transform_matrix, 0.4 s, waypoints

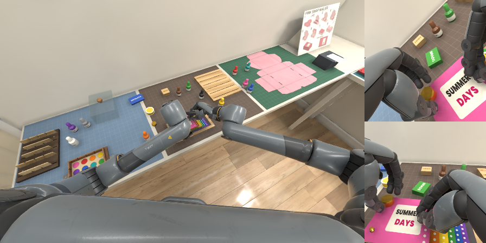R 522 -12 86, -11 61 -78, 94 32 12, 0, tips 16 41 123, 24 52 124, 6 49 123, -13 41 61. L 510 77 86, 3 1 -100, -94 -34 -3, 34, tips 17 -22 123, 26 -71 125, 6 -72 125, -13 -40 66. Base. Head 4 56. Camera 120 5 640, 56 4 -83, 7 -100 0
right matrix: -0.323 0.940 -0.109 0.522 0.723 0.319 0.613 -0.012 0.611 0.119 -0.782 0.086; gripper: 0.000; thumb: 0.016 0.041 0.123; index: 0.024 0.052 0.124; middle: 0.006 0.049 0.123; ring: -0.013 0.041 0.061
left matrix: 0.341 -0.940 0.030 0.510 -0.940 -0.341 0.007 0.077 0.004 -0.030 -1.000 0.086; gripper: 0.034; thumb: 0.017 -0.022 0.123; index: 0.026 -0.071 0.125; middle: 0.006 -0.072 0.125; ring: -0.013 -0.040 0.066
base: 0.000 0.000 0.000
head: 0.068 0.977

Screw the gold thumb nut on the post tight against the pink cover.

right matrix: -0.318 0.941 -0.112 0.522 0.726 0.318 0.610 -0.013 0.610 0.113 -0.784 0.082; thumb: 0.017 0.044 0.122; index: 0.024 0.050 0.124; middle: 0.006 0.050 0.123; ring: -0.013 0.042 0.061
left matrix: 0.423 -0.906 0.030 0.510 -0.906 -0.422 0.011 0.078 0.003 -0.032 -0.999 0.084; thumb: 0.016 -0.022 0.124; index: 0.026 -0.072 0.125; middle: 0.006 -0.073 0.125; ring: -0.013 -0.039 0.066
